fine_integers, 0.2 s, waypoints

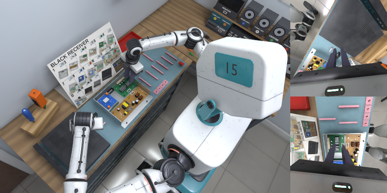R 507 -72 121, 1 1 -100, -99 12 -1, 26. L 435 277 135, 17 -16 -97, 66 75 0, 17. Base. Camera 108 455 1109, 23 -44 -87, -75 -65 14
50655,-7226,12082,-20705,23444,56,2584,43490,27668,13544,10266,27310,-1293,1705,0,0,0

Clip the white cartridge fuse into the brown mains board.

49484,-12656,13582,-17636,25710,256,2584,43751,25139,12905,13420,24857,-2460,1705,-6,-4,0
